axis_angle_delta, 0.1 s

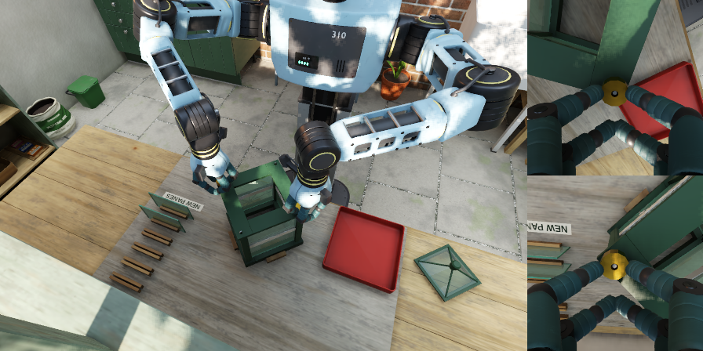R 516 -155 221, 0 0 -100, -5 100 0, 19, tips 18 -18 129, 19 17 130, -19 5 126, -19 -5 126. L 512 77 221, 0 0 -100, -86 51 0, 18, tips 18 17 130, 19 -18 131, -19 -5 126, -19 5 126. Camera 846 125 810, -54 -25 -80, -35 93 -5

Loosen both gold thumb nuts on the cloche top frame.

right position: -0.2 0.4 0.0; rotation: 0.00 0.00 1.00 14.0; gripper: 0.4; thumb: 0.0 2.5 -1.1; index: 0.0 -3.7 -2.2; middle: 0.0 -2.5 -1.6; ring: 0.0 2.4 -1.6
left position: -0.4 0.2 0.1; rotation: 0.00 0.00 1.00 14.0; gripper: 0.4; thumb: 0.0 -2.6 -1.4; index: 0.0 3.9 -2.3; middle: 0.0 2.3 -1.6; ring: 0.0 -2.4 -1.6
